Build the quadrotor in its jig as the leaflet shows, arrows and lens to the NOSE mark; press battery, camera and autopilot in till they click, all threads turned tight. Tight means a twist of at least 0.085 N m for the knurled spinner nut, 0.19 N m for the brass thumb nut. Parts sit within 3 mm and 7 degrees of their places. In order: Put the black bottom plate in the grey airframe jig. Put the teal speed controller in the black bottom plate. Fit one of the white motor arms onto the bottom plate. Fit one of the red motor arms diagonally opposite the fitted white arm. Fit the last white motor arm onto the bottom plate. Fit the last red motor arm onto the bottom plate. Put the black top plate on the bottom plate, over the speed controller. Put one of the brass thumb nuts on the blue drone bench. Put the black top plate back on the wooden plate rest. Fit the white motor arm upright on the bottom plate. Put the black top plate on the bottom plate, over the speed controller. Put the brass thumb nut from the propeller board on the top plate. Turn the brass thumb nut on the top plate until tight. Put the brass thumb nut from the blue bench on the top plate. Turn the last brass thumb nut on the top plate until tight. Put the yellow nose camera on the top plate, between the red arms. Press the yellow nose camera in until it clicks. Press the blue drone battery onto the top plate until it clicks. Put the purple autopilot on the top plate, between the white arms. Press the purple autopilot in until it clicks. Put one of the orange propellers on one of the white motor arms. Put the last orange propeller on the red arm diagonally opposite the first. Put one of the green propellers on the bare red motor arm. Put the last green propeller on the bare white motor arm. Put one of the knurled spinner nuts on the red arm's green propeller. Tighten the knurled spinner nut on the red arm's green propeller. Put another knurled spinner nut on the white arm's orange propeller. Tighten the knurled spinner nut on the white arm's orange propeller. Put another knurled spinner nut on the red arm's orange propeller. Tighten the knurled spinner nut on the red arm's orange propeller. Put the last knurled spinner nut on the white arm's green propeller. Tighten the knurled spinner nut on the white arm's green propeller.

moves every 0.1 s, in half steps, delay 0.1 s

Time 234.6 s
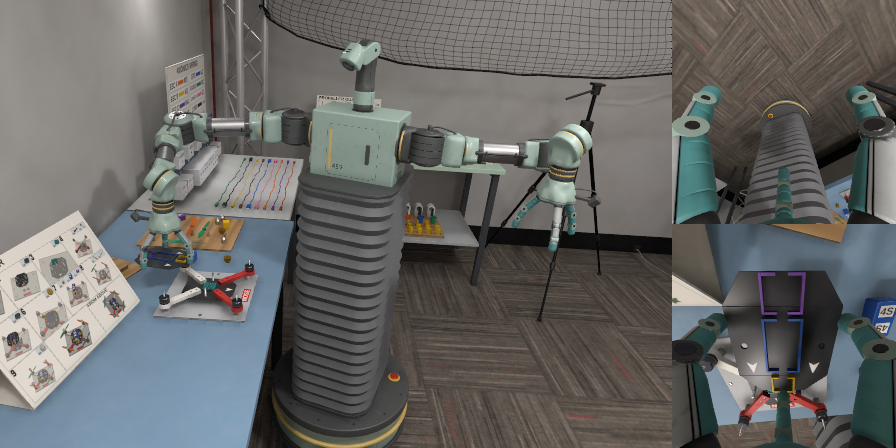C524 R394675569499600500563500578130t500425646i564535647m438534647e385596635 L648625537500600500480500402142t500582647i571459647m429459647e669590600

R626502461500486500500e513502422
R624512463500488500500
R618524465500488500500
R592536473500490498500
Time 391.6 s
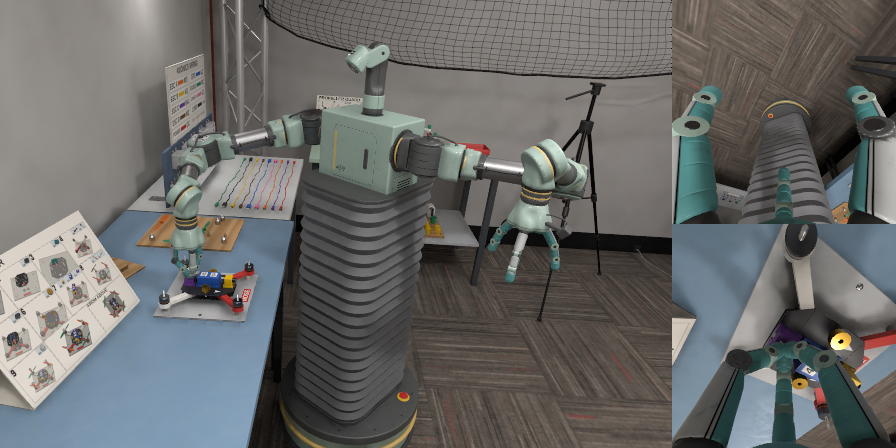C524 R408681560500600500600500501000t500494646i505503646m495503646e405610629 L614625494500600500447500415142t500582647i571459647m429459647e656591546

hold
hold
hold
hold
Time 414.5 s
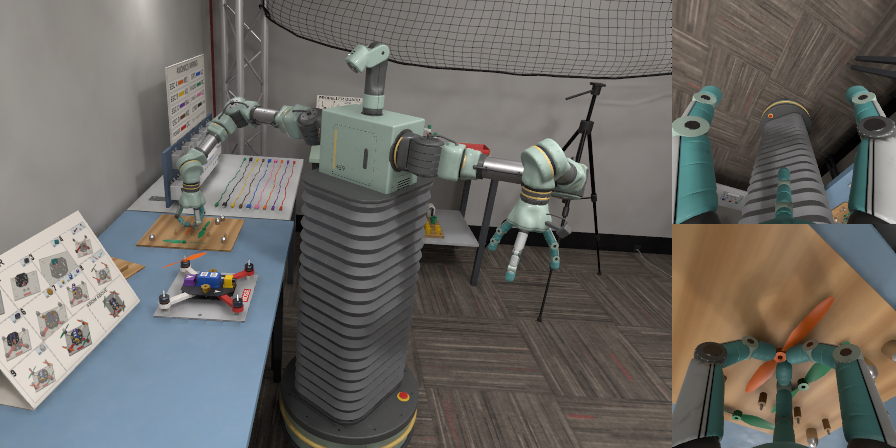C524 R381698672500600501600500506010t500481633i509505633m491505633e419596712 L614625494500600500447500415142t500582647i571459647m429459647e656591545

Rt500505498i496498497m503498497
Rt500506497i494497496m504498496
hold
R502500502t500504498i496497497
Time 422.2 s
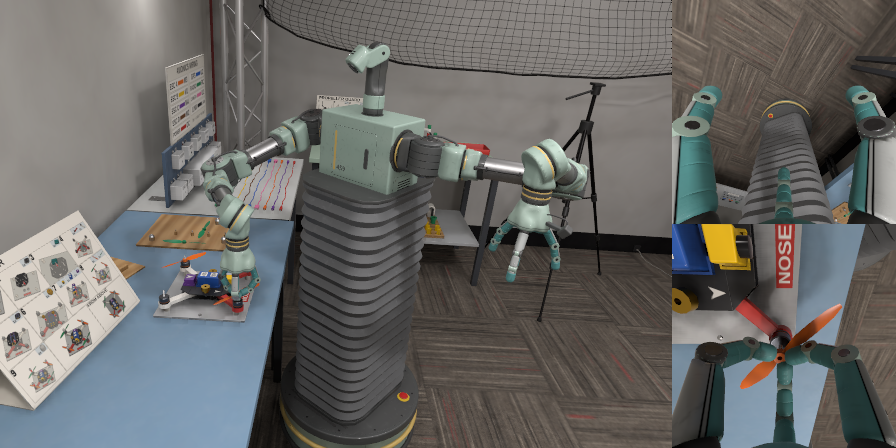C524 R448684534501600500586499449008t500483633i508505632m492505632e423620601 L615625494500600500447500415142t500582647i571459647m429459647e656591546

hold
R500492504m501497498
hold
hold
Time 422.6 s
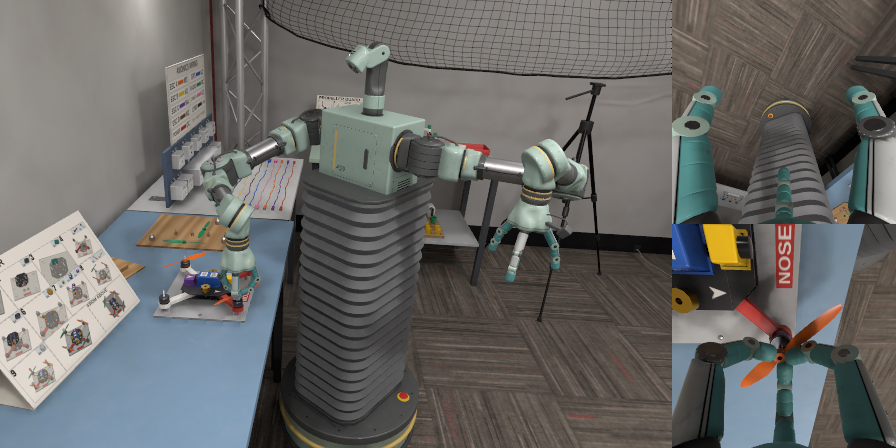C524 R448682534501600500586499449008t500483633i508505632m492505632e423619601 L615625494500600500447500415142t500582647i571459647m429459647e656591546

R500492504
R500486504
R500482504
R500484502
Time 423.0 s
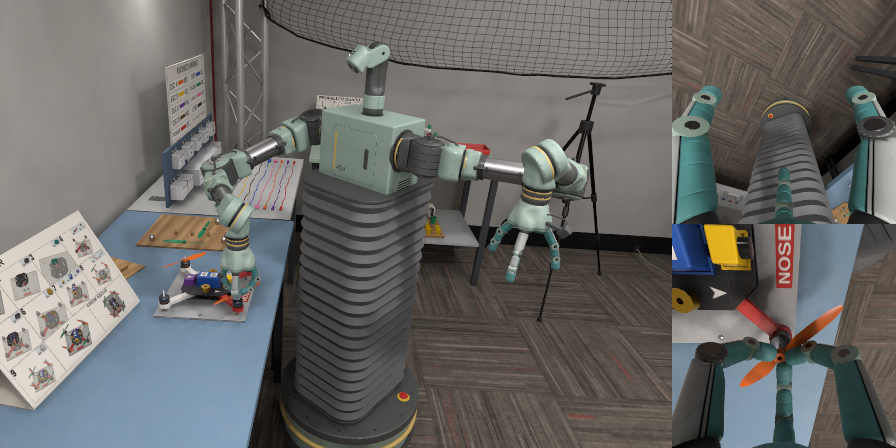C524 R448682534501600500586499449008t500483633i508505632m492505632e423618601 L615625494500600500447500415142t500582647i571459647m429459647e656591546

hold
hold
hold
hold
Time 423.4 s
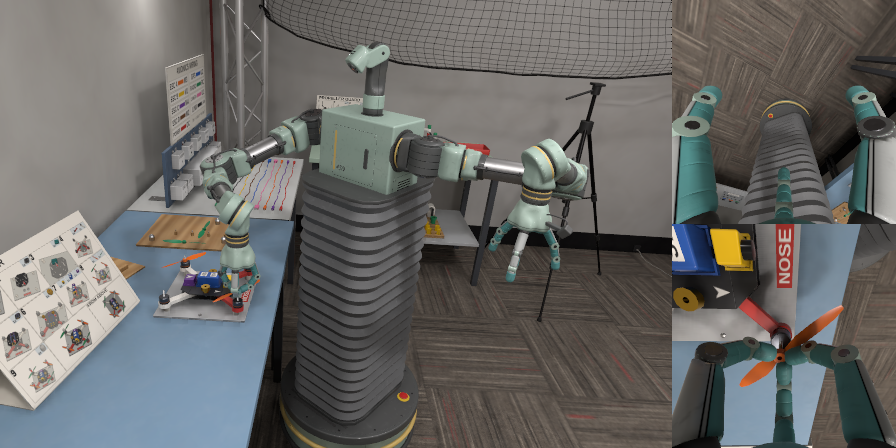C524 R448680534501600500586499449008t500483633i508505632m492505632e423617600 L615625494500600500447500415142t500582647i571459647m429459647e656591546

R500498502500498500500
R500500502500496500500
R502504502500494500500
R502506502
R502506502
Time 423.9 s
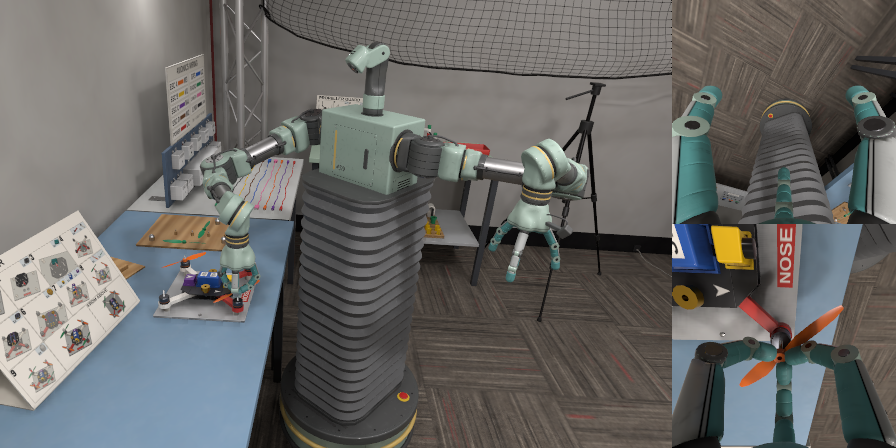C524 R448681534501600500587499451008t500483633i508505632m492505632e423618600 L615625494500600500447500415142t500582647i571459647m429459647e656591546

R500506502
R500506502
R500510504
R500512504
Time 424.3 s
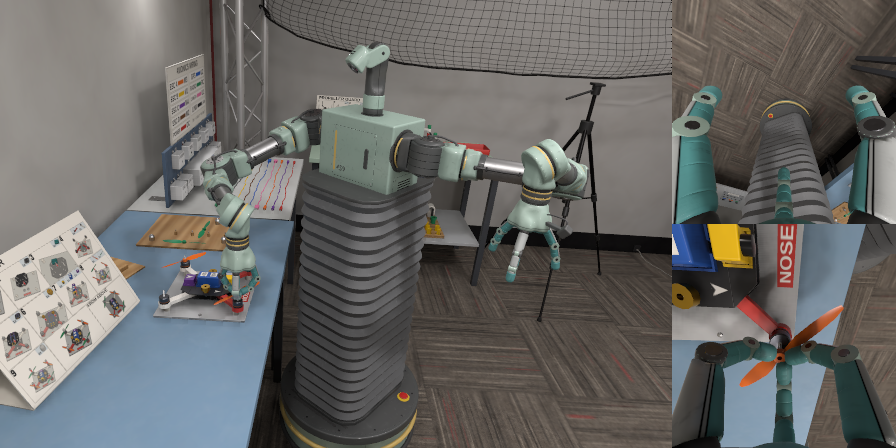C524 R448682534501600500588499452008t500483633i508505632m492505632e423618600 L615625494500600500447500415142t500582647i571459647m429459647e656591546

R500512504
R500512504
R500512502
R500512502
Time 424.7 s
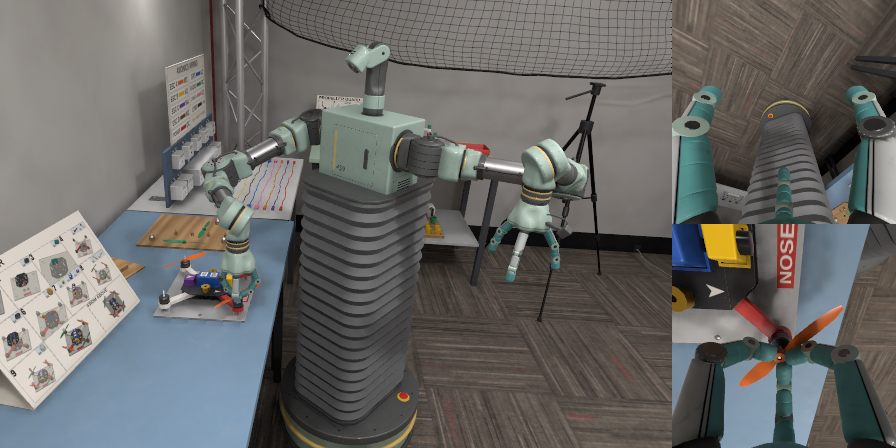C524 R448685534501600500588499452008t500483633i508505632m492505632e424620600 L615625494500600500447500415142t500582647i571459647m429459647e656591546

R500512502
R500510502
Rt500505497i497495496m501497499
hold
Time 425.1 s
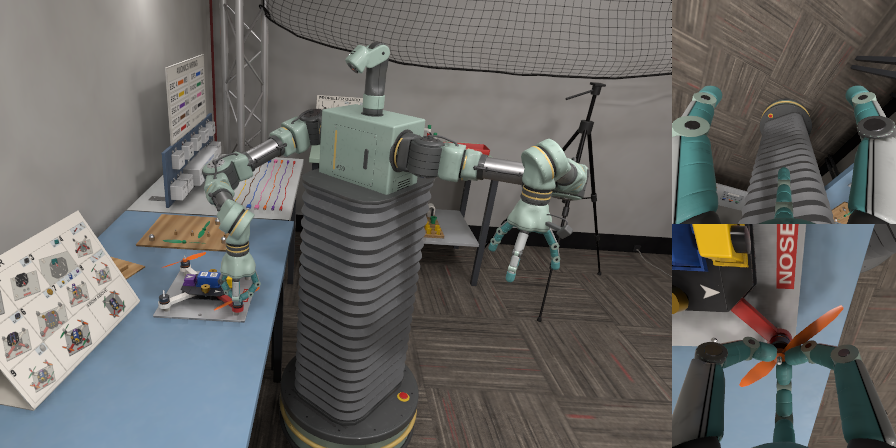C524 R448687534501600500588499452008t500483633i508505632m492505632e424621600 L615625494500600500447500415142t500582647i571459647m429459647e656591546

hold
hold
Rt500502499i499497499m501499500
Rt500500501i499500500m501500500
Rt500499500i501501500m499501500
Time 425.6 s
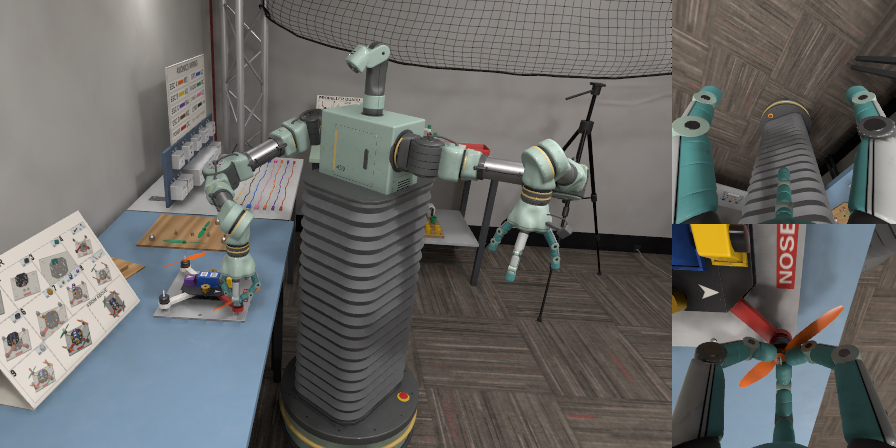C524 R448687534501600500588499452009t500482633i508505632m492505632e424621600 L615625494500600500447500415142t500582647i571459647m429459647e656591546

Rt500497500i503501500m497501500
Rt500496499i504502500m496502500
Rt500492500i511506500m490506500
Ri511506500m490506500
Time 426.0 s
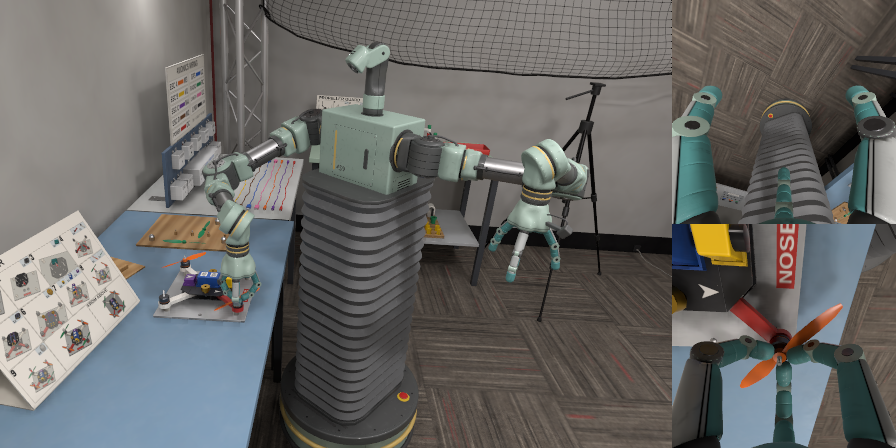C524 R448687534501600500588499452019t500477633i512508632m487507632e424621600 L615625494500600500447500415142t500582647i571459647m429459647e656591546

Rt500497500i508504500
Rt500501500
Rt500503500
hold
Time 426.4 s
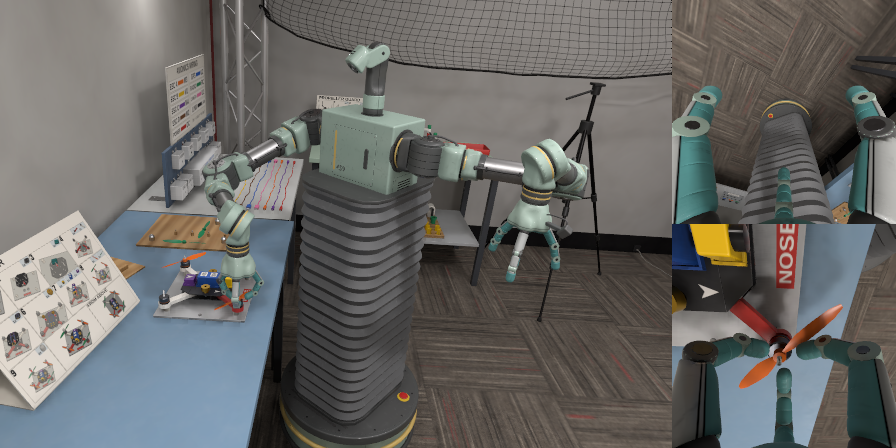C524 R448687534501600500588499452032t500475633i520512632m480512632e424621600 L615625494500600500447500415142t500582647i571459647m429459647e656591546

hold
hold
hold
Rt500502499
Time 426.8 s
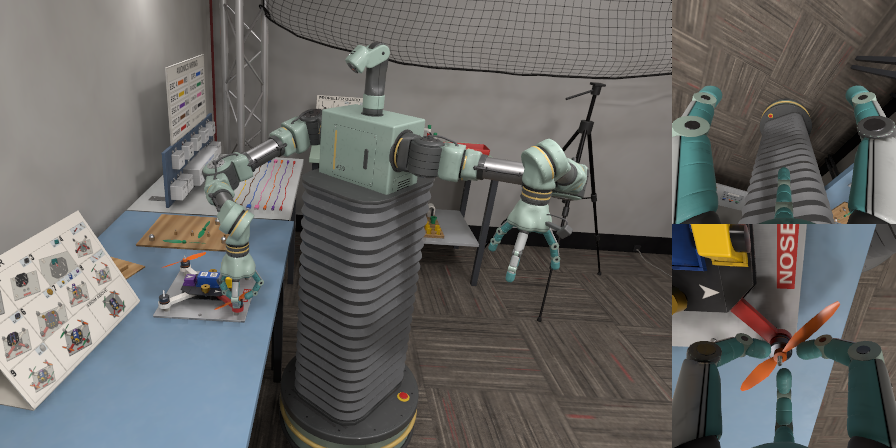C524 R448687534501600500588499452032t500476633i520512632m480512632e424621600 L615625494500600500447500415142t500582647i571459647m429459647e656591546

hold
R500490504
R500476504
R498462508i499499500m501499500
R494452516500502500500t500503499i496498498m504497498
R484452540500504500500t500502500i498499500m502499500
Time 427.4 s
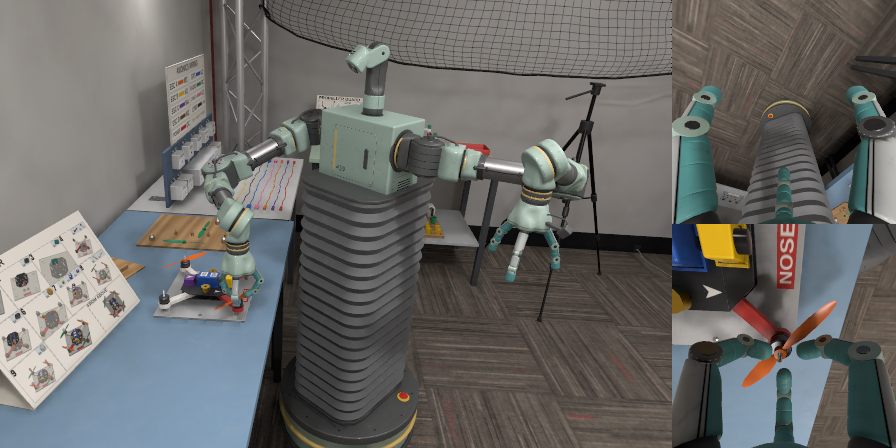C524 R448684534501600500588499452030t500478632i520512632m480511632e423619601 L615625494500600500447500415142t500582647i571459647m429459647e656591546

R471460574500508500500t500501500i499499500m502499500
R455470607500512500500t500498501i501501501m499501501
R444478633500516500500t500501499i498499499m502499499
R438486647500518500500t500500501i500500501m500500501
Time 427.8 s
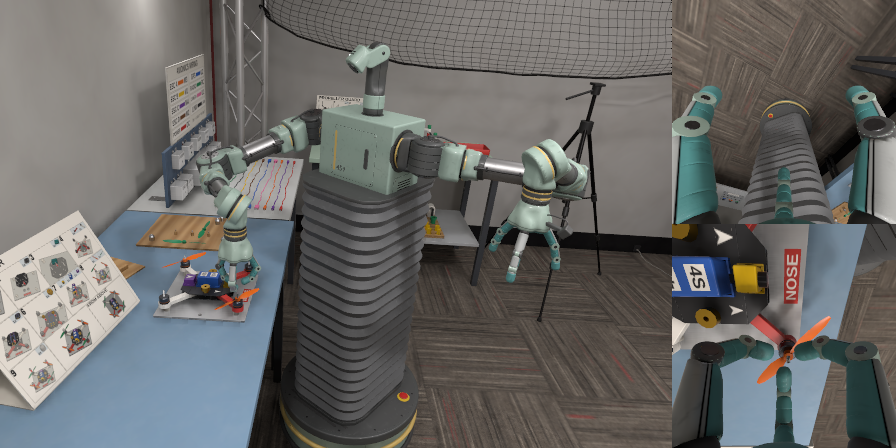C524 R444678542500600500586500449026t500479632i518511632m482510632e417616608 L615625494500600500447500415142t500582647i571459647m429459647e656591546

R434492655500520500500
R434496657502520500500t500500501
R434498659502520500500
R434500657502518500500
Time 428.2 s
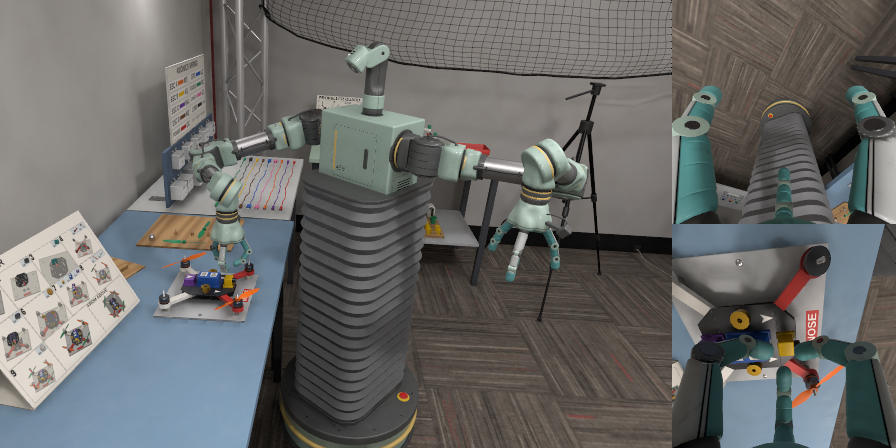C524 R433677568500600499579499439026t500479633i518511633m482510633e405616637 L615625494500600500447500415142t500582647i571459647m429459647e656591546

R434502657502518500500
R434504657500518500500
R436506657500520500500
R436506657500520500500
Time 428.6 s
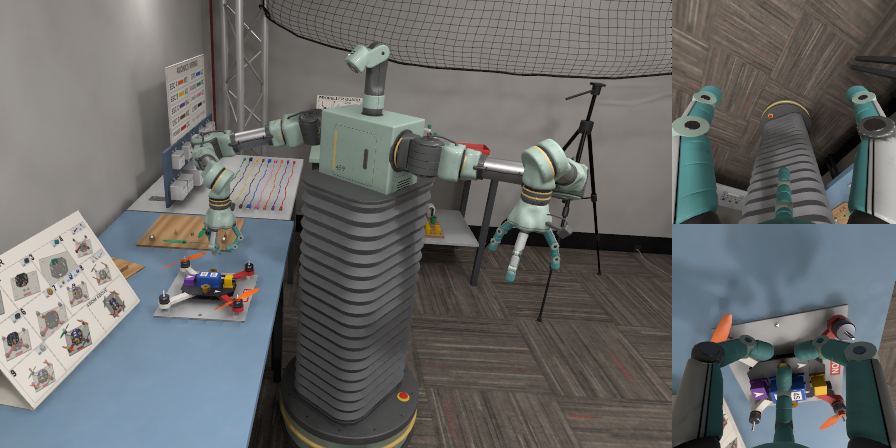C524 R424677589500600500574500433026t500479633i518511633m482510633e402614656 L615625494500600500447500415142t500582647i571459647m429459647e656591546

R436508657502520500500
R434510657502518500500
R434512657500518500500
R434514657500518500500
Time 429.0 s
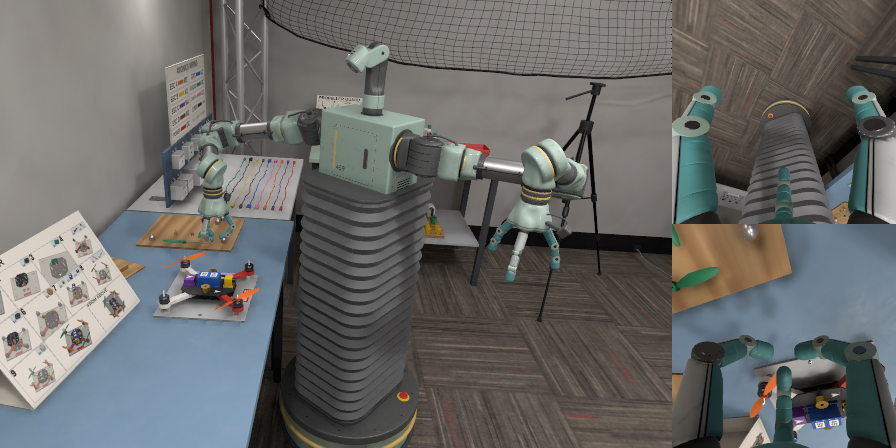C524 R412679616500600500566500424026t500479633i518511633m482510633e407608688 L615625494500600500447500415142t500582647i571459647m429459647e656591546

R434514657500520500500
R434516655500520500500
R434520655500520502500
R436524651500518502500
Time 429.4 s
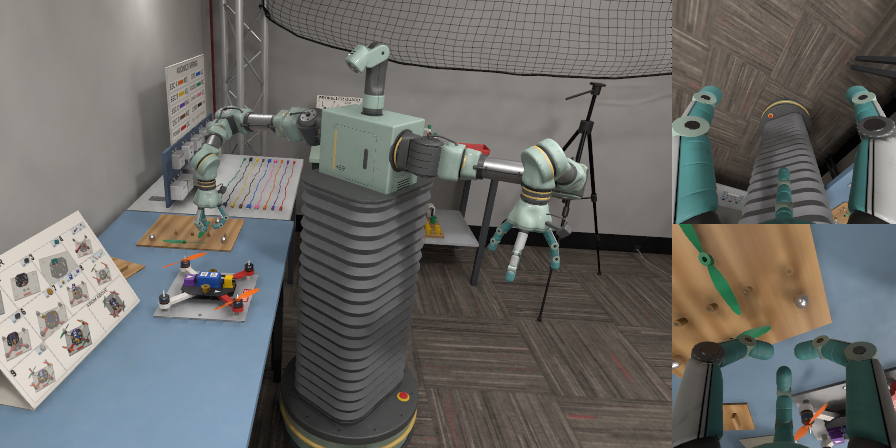C524 R402682640500600500557500418026t500479633i518511633m482510633e416598707 L614625494500600500447500415142t500582647i571459647m429459647e656591545

R440528645500516502500
R451534621500514500500
R465538590500510500500
R479536554500508500500
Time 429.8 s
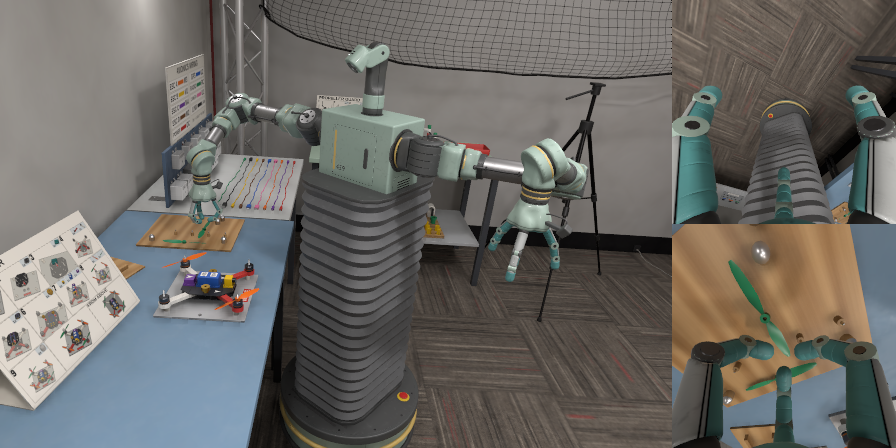C524 R394686660500600500551500414026t500479633i518511633m482510633e421592714 L614625494500600500447500415142t500582647i571459647m429459647e656591545

R490526528
R496514510
hold
hold
